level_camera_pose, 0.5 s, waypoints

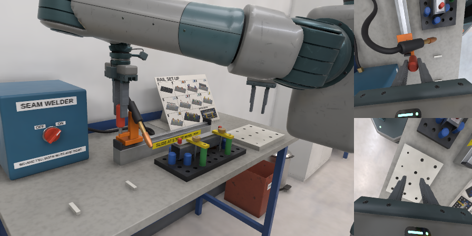R 406 286 1182, 0 100 0, -89 0 47, 44. L -180 243 844, 0 100 0, 70 0 -71, 30. Base. Camera 444, 2 28 96, 100 -6 0
R601571545500600500411500547044 L455561461500600500570500429030 B500500500

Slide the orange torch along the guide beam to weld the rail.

R601572545 L456561462500600500570500429000
